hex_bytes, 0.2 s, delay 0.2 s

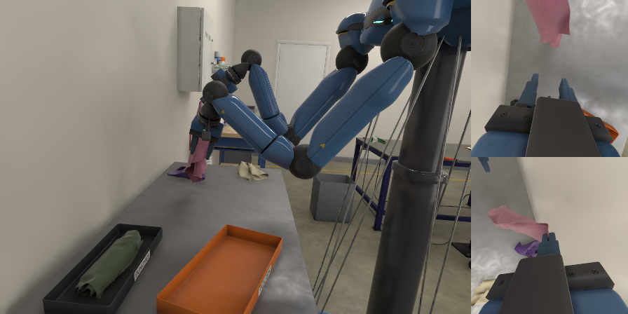R -113 70 1135, -74 67 5, -66 -74 6, 2. L -103 235 971, -21 89 41, 96 27 -8, 44. Base. Camera 469, 1 24 97, 100 -5 0

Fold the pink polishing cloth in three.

800800800800800800FFF9147FB7F67B99647CA889800800800
